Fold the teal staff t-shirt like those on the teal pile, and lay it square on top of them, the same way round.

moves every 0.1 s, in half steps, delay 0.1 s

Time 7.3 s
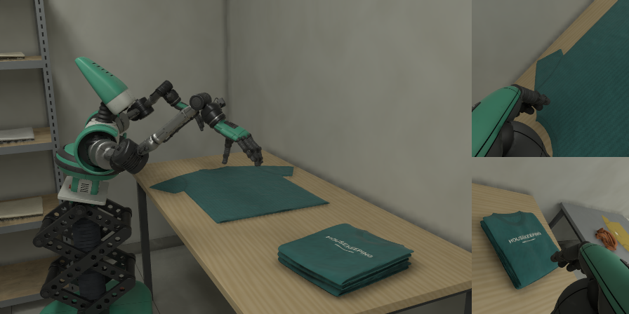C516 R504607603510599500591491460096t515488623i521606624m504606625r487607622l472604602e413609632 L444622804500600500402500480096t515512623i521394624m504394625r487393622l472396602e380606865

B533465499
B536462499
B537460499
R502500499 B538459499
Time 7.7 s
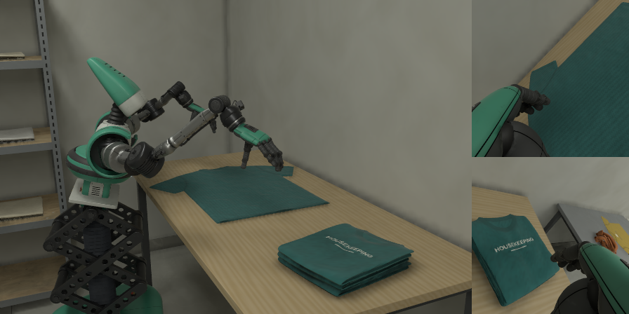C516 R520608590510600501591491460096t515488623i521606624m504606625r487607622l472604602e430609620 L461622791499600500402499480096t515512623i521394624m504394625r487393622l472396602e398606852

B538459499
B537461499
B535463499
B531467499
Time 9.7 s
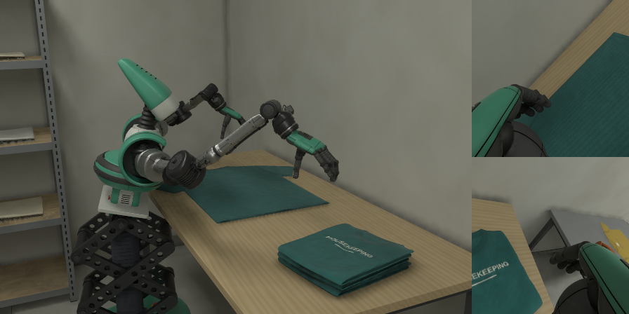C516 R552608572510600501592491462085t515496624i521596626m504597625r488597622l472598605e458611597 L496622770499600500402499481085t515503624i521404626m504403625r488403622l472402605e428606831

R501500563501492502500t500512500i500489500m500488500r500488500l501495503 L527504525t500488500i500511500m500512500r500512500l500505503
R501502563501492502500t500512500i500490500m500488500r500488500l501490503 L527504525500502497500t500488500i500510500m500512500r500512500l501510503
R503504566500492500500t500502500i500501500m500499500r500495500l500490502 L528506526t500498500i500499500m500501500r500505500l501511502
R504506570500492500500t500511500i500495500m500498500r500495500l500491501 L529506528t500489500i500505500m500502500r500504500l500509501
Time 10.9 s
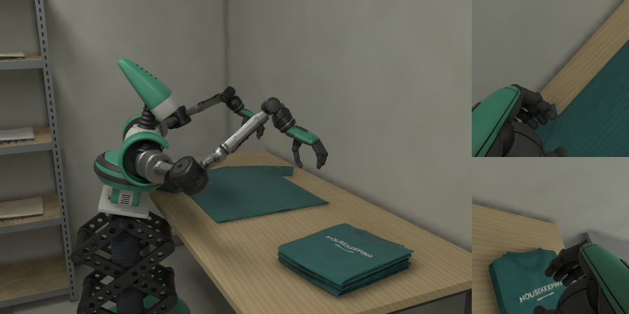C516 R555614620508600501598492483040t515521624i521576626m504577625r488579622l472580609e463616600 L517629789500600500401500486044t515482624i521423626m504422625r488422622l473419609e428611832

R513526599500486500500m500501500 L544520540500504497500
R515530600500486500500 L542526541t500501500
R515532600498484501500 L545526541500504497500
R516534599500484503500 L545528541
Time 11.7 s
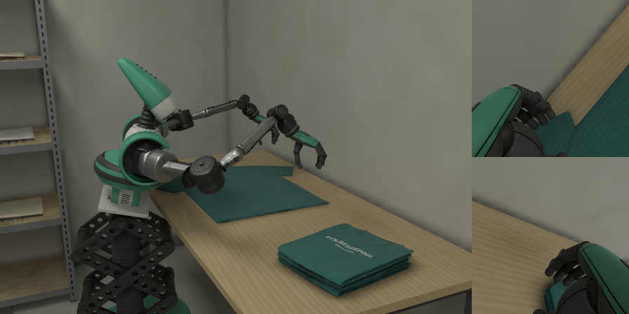C516 R562626659505600501600495503046t515516624i521578626m504578625r488578622l472580609e475619612 L534639805502600500400502491047t515484624i521422625m504422625r488422622l473419609e432615830

R522542587498484501500 L539532538500502497500
R522542584498484501500 L538532536502502496500
R521540580500486500500 L535532536500504497500
R522538577500486500500 L534530534500504497500
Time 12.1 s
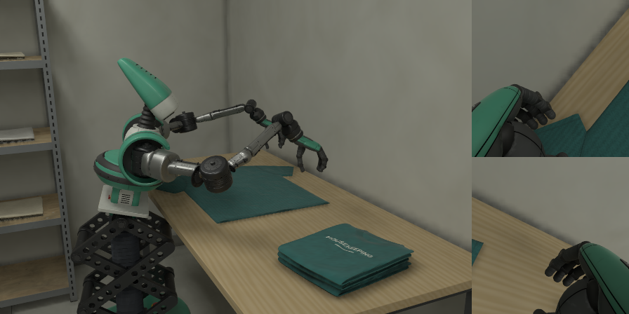C516 R567636679504600501599496515046t515516624i521578626m504578625r488578622l472580609e483622625 L544647814503600500400503493047t515484624i521422625m504422625r488422622l473419609e437618827

R522538571500486500500 L530530532500504497500
R522538567500488500500 L528530529
R521538562500488500500 L526530528502504499500
R521538557500490500500 L525532526502504499500e522504486
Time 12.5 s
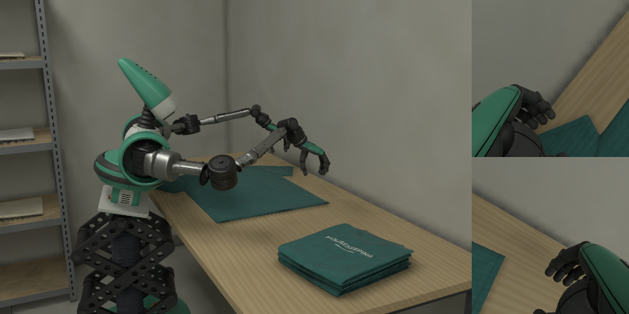C516 R572645694503600501597497524046t515516624i521578626m504578625r488578622l472580609e487624635 L550653820504600500400504496047t515484624i521422625m504422625r488422622l473419609e442621823

R521542552502492499500 L524532524500504500500
R520546548502492499500 L523532523499504498500
R519544544500492497500 L520530520500504497500
R518546539499492498500 L516532518
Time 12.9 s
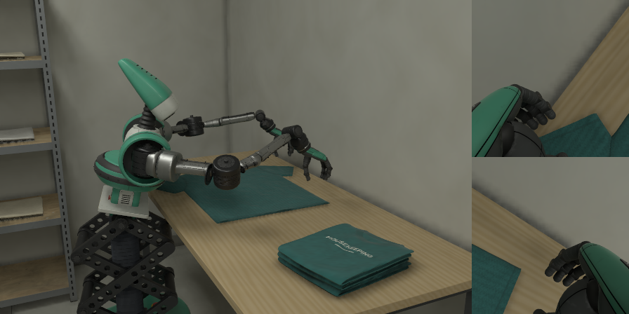C516 R576654705503600501595497531046t515516624i521578626m504578625r488578622l472580609e489626644 L555660825504600499400504500047t515484624i521422625m504422625r488422622l473419609e446622820

R518544536500494500500 L516528518502502499500
R517544535500494500500 L515528516500504500500
R517542532502494499500 L514528515
R516542531502494499500 L514528515500502497500
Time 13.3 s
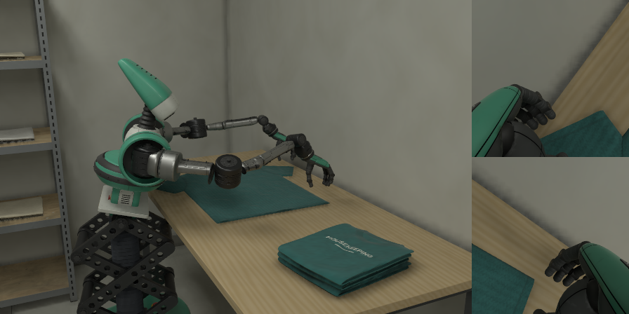C516 R580663712503600501593497536046t515516624i521578626m504578625r488578622l472580609e490628653 L558666829504600500400504502047t515484624i521422625m504422625r488422622l473419609e451624815

R515540526 L513524513500502497500
R514536525499496498500 L513522513500502500500
R509520515 L507514509500502500500
hold
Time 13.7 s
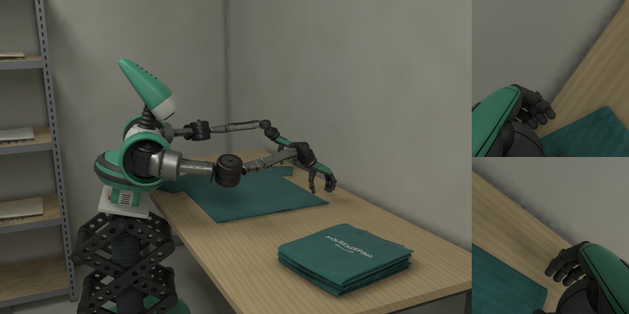C516 R583671718503600501592497539046t515516624i521578626m504578625r488578622l472580609e490629660 L561672832505600499400505503047t515484624i521422625m504422625r488422622l473419609e455625809

R499498498
L499496498
hold
hold
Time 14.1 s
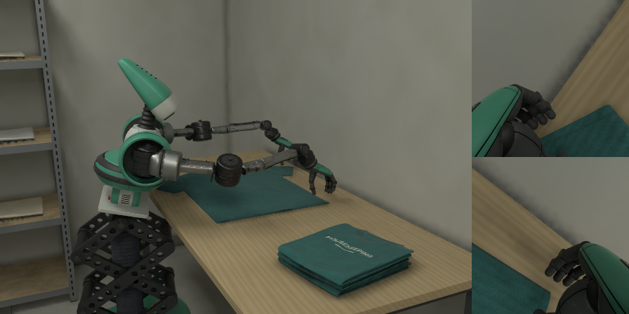C516 R583672718503600501592497539046t515516624i521578626m504578625r488578622l472580609e490630660 L561672832505600499400505504047t515484624i521422625m504422625r488422622l473419609e455625809

R499506498 L497506500501500502500
R495514496 L493514501500502503500
R491522495501500502500 L490522500501504504500
R489524493 L490524500501504504500
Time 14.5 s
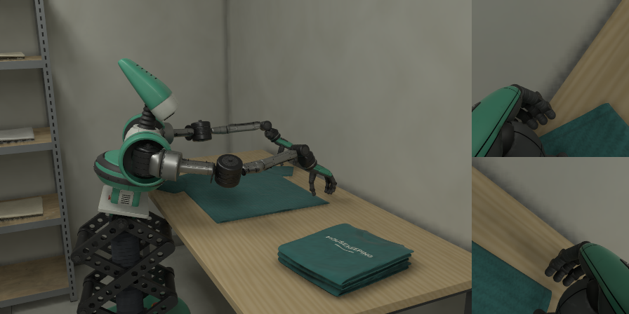C516 R582674717503600501592497539046t515516624i521578626m504578625r488578622l472580609e489631658 L560674832504600500400504505047t515484624i521422625m504422625r488422622l473419609e455626809

R489522493 L490522500501504504500
R494518495 L493518501501502504500
R496510498 L494510499
hold
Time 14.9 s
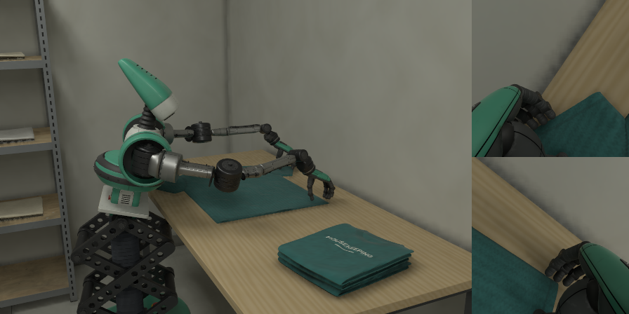C516 R581678716503600502592497539046t515516624i521578626m504578625r488578622l472580609e489634656 L559678832501600500400501507047t515484624i521422625m504422625r488422622l473419609e455627809

hold
hold
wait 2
R497500500 L500500500
R497502500 L500502500
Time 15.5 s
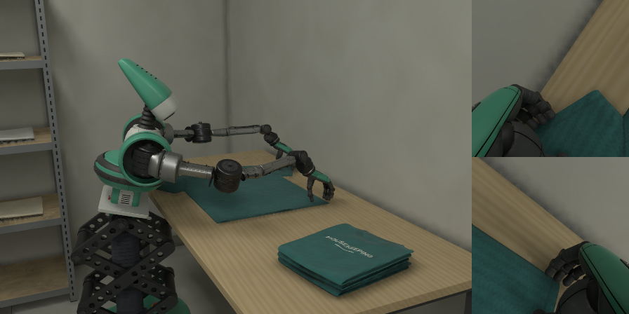C516 R581678716503600502592497539046t515516624i521578626m504578625r488578622l472580609e489634656 L558678832501600500400501507047t515484624i521422625m504422625r488422622l473419609e455627809

R500506500 L500504500
R502506499 L500506500
R500506500 L500508500
R500506500 L499506498
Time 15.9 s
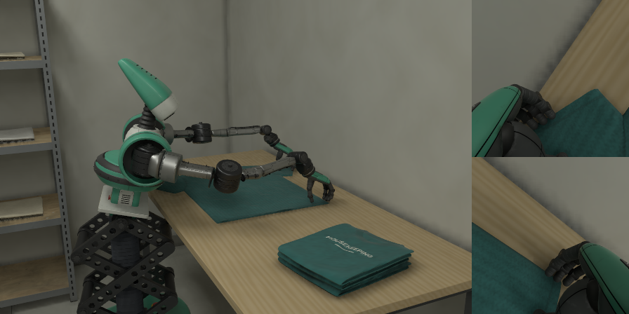C516 R581680716503600501592497539046t515516624i521578626m504578625r488578622l472580609e489634656 L559680832501600500400501507047t515484624i521422625m504422625r488422622l473419609e455628809

R500506500 L499506498
R500506500 L498508501
R500508500
R500508500
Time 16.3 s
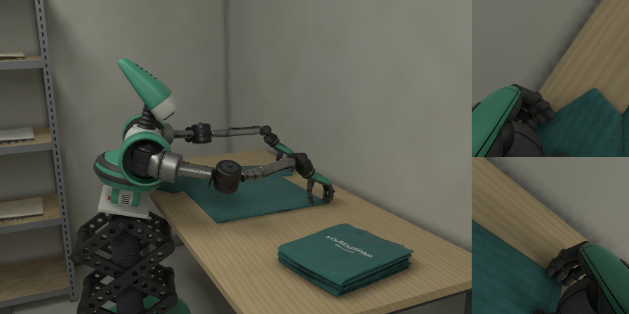C516 R581681716503600502592497539046t515517624i521578626m504578625r488578622l472580609e489634656 L558680832501600500400501507047t515484624i521422625m504422625r488422622l473419609e455628809

R500510500t500499501 L500508500
Rt501499501 Li500501500
hold
Rt501498501 Lt501501500
hold
Lt502501500
Rt501497500
Rt501504500i500495500m500495500r500495500l500494500 Lt501496500i500505500m500505500r500505500l500505500
R501510502500500500500
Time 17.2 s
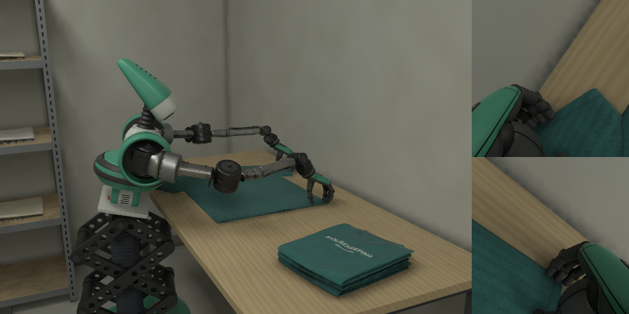C516 R580681716502600501592497539044t515517624i521576626m504577625r488577622l472579609e489634657 L558680832501600500400501507046t515484624i521423625m504423625r488423622l473421609e455628808

R501508502i500495500m500495500r500495500l500494500 Lt501495500i500505500m500505500r500505500l500505500
Rt500505500i500495500m500495500r500495500l500494500 L501510502i500505500m500505500r500505500l500505500
Ri500494500m500495500r500495500l500495500 Lt500496500i500505500m500505500r500505500l500505500
Rt501506500i500494500m500495500r500495500l500495500 Lt500496500i500505500m500505500r500505500l500505500
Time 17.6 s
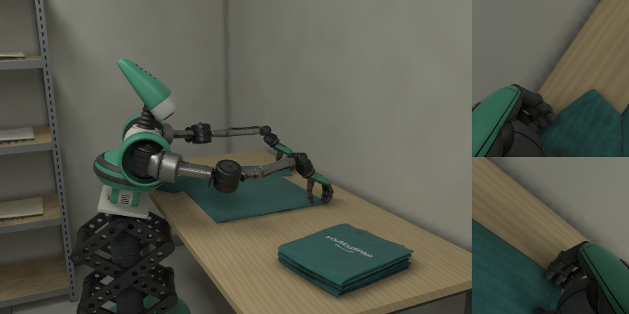C516 R580680716502600501592497539035t514520625i521569626m504569625r488570622l472570609e489634657 L558680832501600500400501507037t515481624i521430625m504430625r488430622l473428609e455628808

Rt501506500i500494500m500495500r500495500l500495500 Lt500495500i500505500m500505500r500505500l500505500
Rt501507500i500494500m500495500r500495500l500495500 L501508502t500495500i500505500m500505500r500505500l500505500
Rt501507499i500494500m500495500r500495500l500495500 Lt501494500i500505500m500505500r500505500l500505500
R503510500t500508499i500494500m500495500r500495500l500495500 L501510502t501494500i500505500m500505500r500505500l500505500
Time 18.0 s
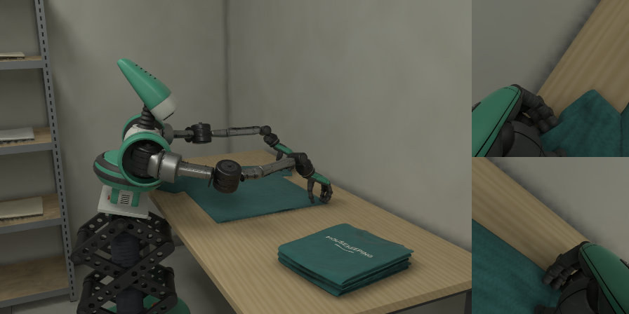C516 R580680716502600501592497539024t515524625i521562626m504563625r488564622l472564609e489634657 L558680832501600500400501507027t514478625i521435625m504436625r488437622l473434609e455628808

Rt500507500i500494500m500495500r500495500l500495500 Lt501494500i500505500m500505500r500505500l500505500
Rt500506500i500494500m500495500r500494500l501495500 Lt500493500i500505500m500505500r500505500l500505500
Rt500506500i500493500m500495500r500494500l501495500 Lt500493500i500505500m500505500r500505500l500505500
Rt500507499i500493499m500495500r500494500l500495500 Lt500493500i500505500m500505500r500505500l500505500
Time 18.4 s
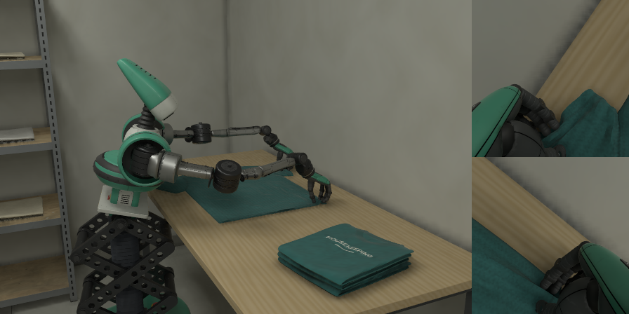C516 R580680716502600501592497539011t515529625i521555626m504557625r488557622l473558609e489634657 L558680832501600500400501507016t515473625i521441626m504442625r488443622l472441609e455628808

Rt500508499i500492498m500495500r500494500l500495500 Lt500492499i500506500m500505500r500506500l500505500
Rt500507500m500495500r500494500l500495500 Lt501492499i500506500m500505500r500506500l500505500
Rt500506500m500495500r500494500l500495500 L500508503t501492499i500506499m500505500r500506500l500505500
Rt500501499m500495500l500496500 L500510503i500506499m500505500r500505500l500506500
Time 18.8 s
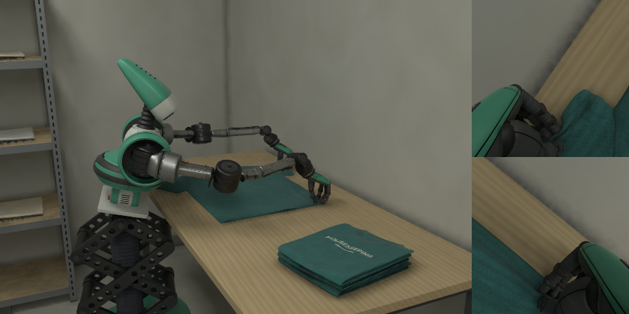C516 R580680716503600502592497539002t515533625i521549625m504551626r487549622l472551609e489634657 L558680832501600500400501507004t515467625i521447626m504448626r488450622l472447609e455628808

Rt501511497i499496499m500498499 Lt500493500i500506499m500506500
Rt503527490i498488495m500495497 Lt501490497m500502498
Rt505540481i498481490m501492494 Lt503473490i499514494m501507496
Rt506543477i498478488m501490494 Lt505460480i497522490m501511494
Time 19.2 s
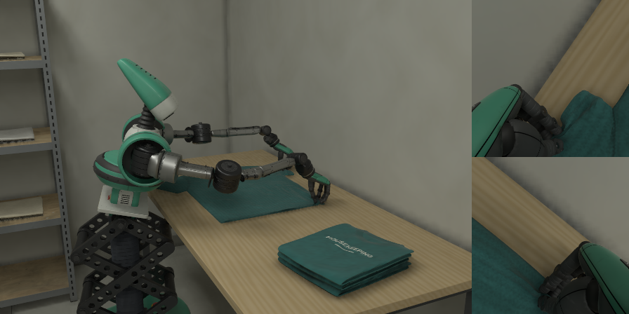C516 R580681716503600502592497539000t514536625i519550625m504549625r488547622l472549609e489634657 L558680832501600500400501507000t515465625i522449626m504450625r488453622l472451609e455628808

Ri499477488 L501508502t506457477i496524488m501513494
hold
L501510502
R502510499 Lt506458477
hold
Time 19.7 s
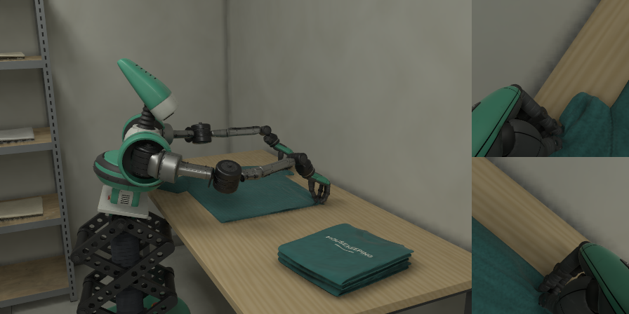C516 R580681716503600502592497539000t514537624i521550626m505549625r488547622l472549609e489634656 L558680832501600500400501507000t514463625i521450626m503452626r488453622l472451609e455628808

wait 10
R503512500
hold
hold
R502506499 L500502503
R500500500500500500500 L498494501499498498500
R500494500 L496484501m502512493
R497486500500500497500 L493474501499496496500
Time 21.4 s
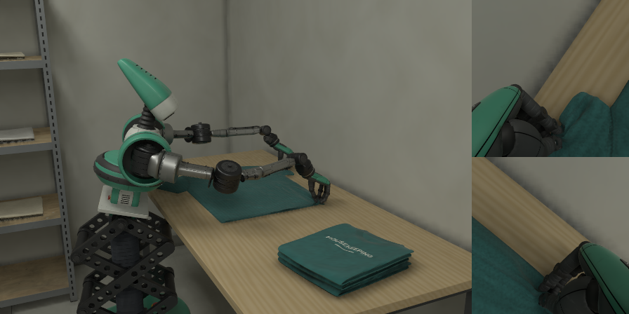C516 R580681716503600502592497539000t514537624i521550626m505549625r488547622l472549609e489634656 L558679832502600500400502506000t514463625i521450626m503452626r488453622l472451609e453628812

R495480496502500496500 L490466497499494496500
R494478495502500493500 L489466496499490496500
R492478496502500493500 L488466494501490494500
R492480496502500493500 L488468494499490493500
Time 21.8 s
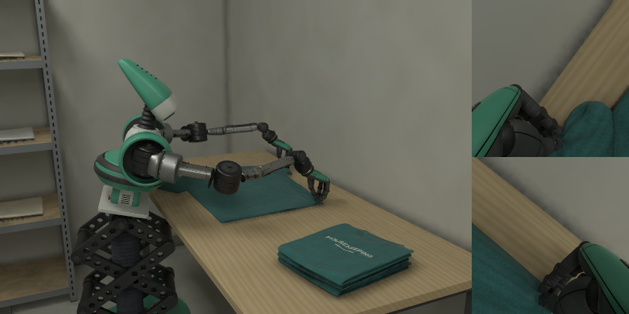C516 R580677716506600502592493539000t514537624i521550626m505549625r488547622l472549609e489634651 L556673831505600500400505501000t514463625i522450626m505451626r488453622l472451609e447627818

R490482497504500495500 L486472495499490493500
R490484497504500495500 L488476494499492496500
R492488496504500495500 L491480495500494497500
R495492496502500496500 L492484496500494497500
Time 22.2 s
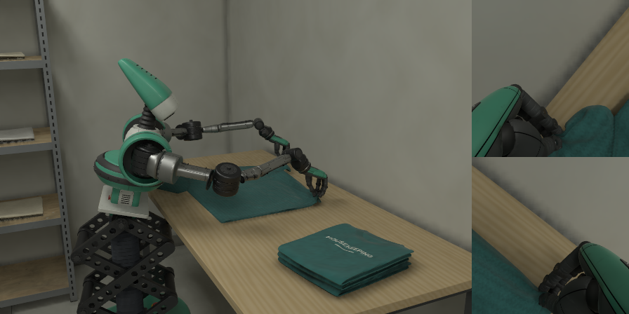C516 R578673716511599505591488539000t514537624i521550626m505549625r488547622l472549609e488635647 L554667830509600501401509494000t514463625i522450626m505451626r488453622l472451609e442627823

R498496497 L493492498
hold
L500500500
hold
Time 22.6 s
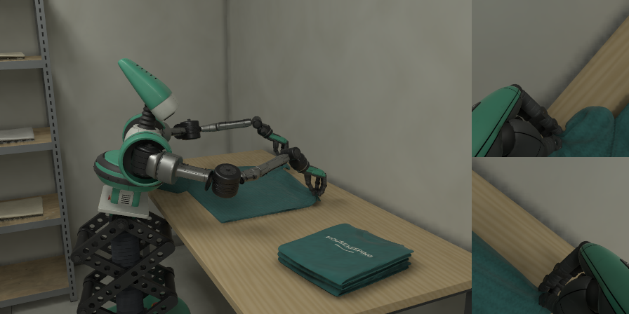C516 R578672715512599505591487539000t514538624i521550626m505549625r488547622l472549609e488635646 L553666830510599501401510492000t514463625i522450626m505451626r488453622l472451609e441626824

hold
hold
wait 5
R497498500500500497500 L492492496499498498500
R494498499502500496500 L487484493500494497500
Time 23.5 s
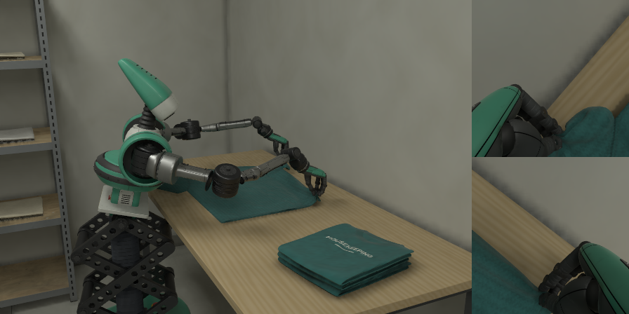C516 R578672715512599505591487539000t514538624i521550626m505549625r488547622l472549609e488635646 L553665830510600501401510492000t514463625i522450626m505451626r488453622l472451609e441626824

R493496498502500496500 L482480494502494496500
R494496495502500496500 L481480492500494497500
R495496496502500496500 L481480492500494497500
R493498498502500496500 L480480490499494496500e475488517
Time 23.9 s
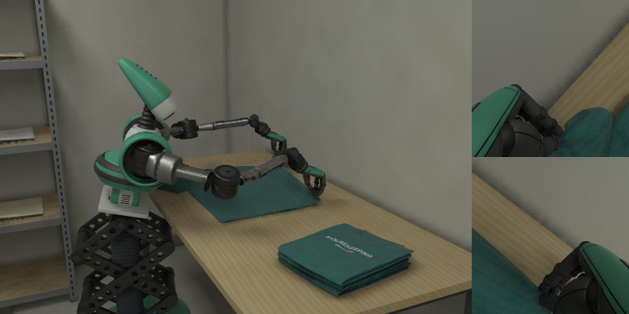C516 R577671715515599506591484538000t514538624i521550626m505550625r488547622l472549609e487636643 L550662828512599502402512488000t514463625i522450626m505451626r488453622l472451609e435625827

R492496499502500496500 L478480492501492494500
R491496495502500496500 L477480490501492494500
R491496495502500496500 L475480487501492494500
R491498495502500496500 L472480486499492496500
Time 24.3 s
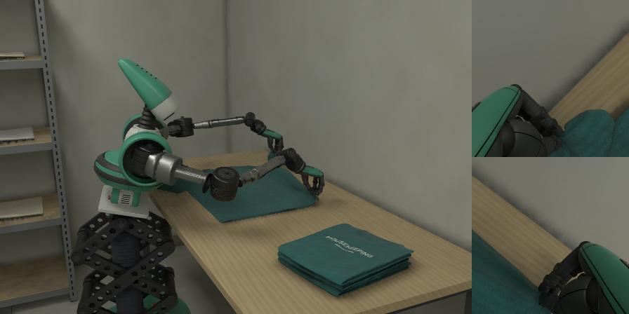C516 R575671714518598508590480538000t514538624i521550626m505550625r488547622l472549609e486636639 L546658826516599503403516482000t514463625i522450626m505451626r488453622l472451609e430624831

R491498495504500495500 L469482486501490494500
R489498496502500493500 L467484487501490494500
R489498496502500493500 L463488485501490494500
R486498495502500493500 L462490484501490494500
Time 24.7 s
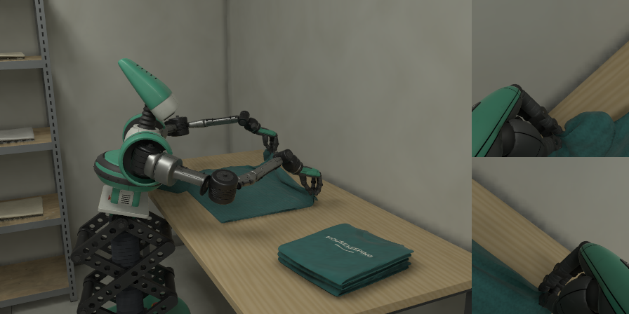C516 R573670713522597509589476538000t514538624i521550626m505550625r488547622l472549609e485638636 L539654824520598505405521476000t514463625i522450626m505451626r488453622l472451609e423623834

R486498495504500495500 L458490482502490493500
R487498493504500495500 L457490480502490493500
R485500494504500495500 L454492480502488493500
R485500494502500493500 L452494481502488493500
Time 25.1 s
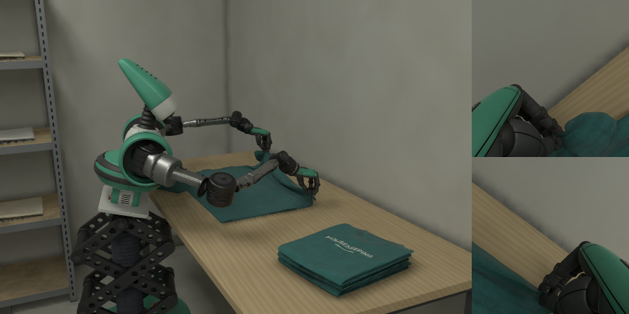C516 R571670712526596512588471537000t514538624i521550626m505550625r488547622l472549609e483639632 L531652820525597508409526469000t514462625i522450626m505451626r488453622l472451609e415623837

R485500494502500493500 L451496480502488493500
R485500494502500493500 L453498478502490493500
R485502494504500495500 L453504478504488495500
R485502494502500496500 L453510478504488495500
